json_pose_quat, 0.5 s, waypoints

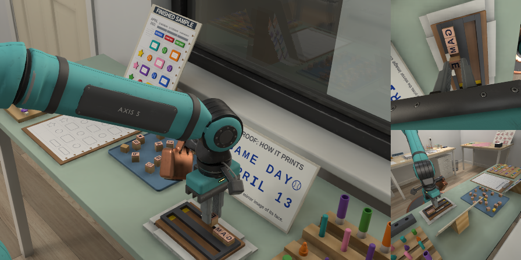R 414 -248 810, 0 0 -100, -96 29 0, 19. Camera -314 -647 1536, 72 44 -53, 53 -85 2
{"arm": {"position": [0.414, -0.248, 0.810], "rotation": [0.000, -0.595, 0.804, 0.000], "gripper": 0.019}}

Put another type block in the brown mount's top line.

{"arm": {"position": [0.414, -0.250, 0.787], "rotation": [0.001, -0.595, 0.804, 0.001], "gripper": 0.000}}
